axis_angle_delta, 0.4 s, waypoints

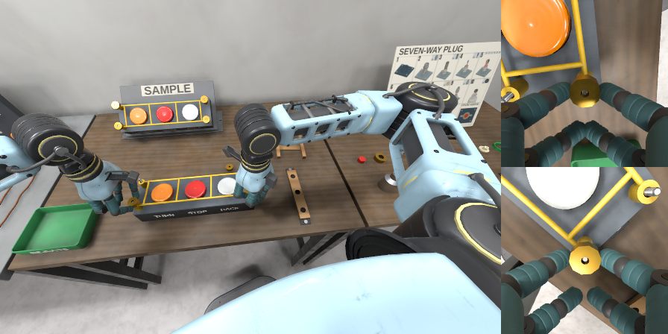R 332 -136 95, 0 0 -100, 45 -89 0, 21, tips 19 -18 131, 19 19 131, -19 10 128, -19 -10 128. L 447 174 95, 0 -1 -100, -90 44 0, 19, tips 18 18 130, 19 -18 131, -19 -5 127, -19 7 127. Base. Camera 121 -30 531, 54 -24 -80, -41 -91 0

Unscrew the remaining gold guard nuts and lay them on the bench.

right position: 1.7 -1.0 0.1; rotation: 0.00 0.00 1.00 65.0; gripper: 0.5; thumb: -0.1 1.1 -0.4; index: 0.0 -1.7 -0.7; middle: 0.0 -0.8 -0.4; ring: 0.0 0.7 -0.4
left position: -2.0 -0.2 0.1; rotation: 0.01 0.01 1.00 64.9; gripper: 0.5; thumb: 0.0 -1.3 -0.5; index: 0.0 2.0 -0.8; middle: 0.0 0.8 -0.4; ring: 0.0 -0.8 -0.4
base: 0.0 0.0 0.0
